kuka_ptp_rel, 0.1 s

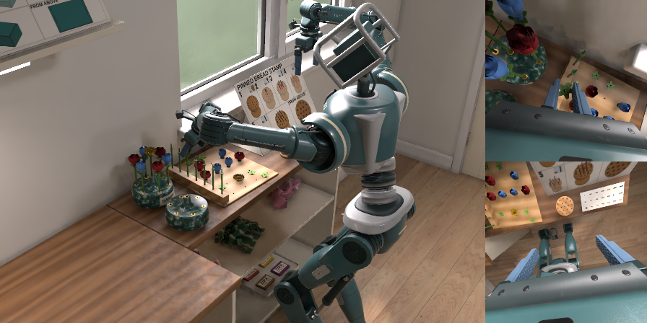R joints 134 43 -90 108 -49 106 -109, 331 -160 391, 0 0 -100, 0 -100 0, 110. L joints 113 48 -123 105 -108 59 -107, 556 254 142, 50 7 -86, 17 -99 1, 23. Torso joints 359. Base. Camera -733 1637 1229, 52 -69 -51, -80 -61 1

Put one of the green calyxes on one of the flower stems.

L: PTP_REL {A1 0.04, A2 0.02, A3 -0.02, A4 0.09, A5 -0.06, A6 0.03, A7 0.09}
L: GRIP(35.4)
